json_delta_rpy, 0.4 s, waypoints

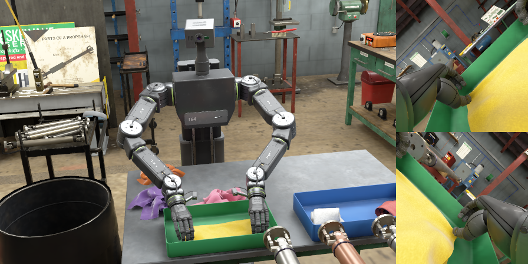R 735 -148 862, 46 8 -89, 87 16 46, 22, tips 13 22 104, 17 57 105, 3 57 105, -11 57 102, -23 59 92. L 735 76 862, 45 -7 -89, -87 15 -46, 23, tips 13 -22 104, 18 -57 105, 3 -57 105, -10 -57 102, -23 -59 92. Base. Camera 1973 -225 1735, -92 9 -37, 12 99 -4

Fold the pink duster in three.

{"right": {"position": {"x": -33.5, "y": -8.8, "z": 89.5}, "rotation": {"roll": -2.2, "pitch": 13.5, "yaw": 4.6}, "thumb": {"thumb_x": -0.1, "thumb_y": -0.6, "thumb_z": 0.1}, "index": {"index_x": -0.1, "index_y": 0.6, "index_z": 0.0}, "middle": {"middle_x": 0.0, "middle_y": 0.1, "middle_z": 0.0}, "ring": {"ring_x": 0.0, "ring_y": 0.1, "ring_z": 0.0}, "little": {"little_x": 0.1, "little_y": 0.0, "little_z": 0.0}}, "left": {"position": {"x": -33.9, "y": 8.1, "z": 89.9}, "rotation": {"roll": 2.2, "pitch": 13.2, "yaw": -4.7}, "thumb": {"thumb_x": 0.0, "thumb_y": -0.1, "thumb_z": 0.0}, "index": {"index_x": 0.0, "index_y": -0.3, "index_z": 0.0}, "middle": {"middle_x": 0.1, "middle_y": 0.4, "middle_z": -0.7}, "ring": {"ring_x": 0.0, "ring_y": 0.7, "ring_z": -0.5}, "little": {"little_x": 0.3, "little_y": 0.1, "little_z": 0.0}}, "base": {"forward": 0.1, "left": -0.1, "turn_left": 0.0}}
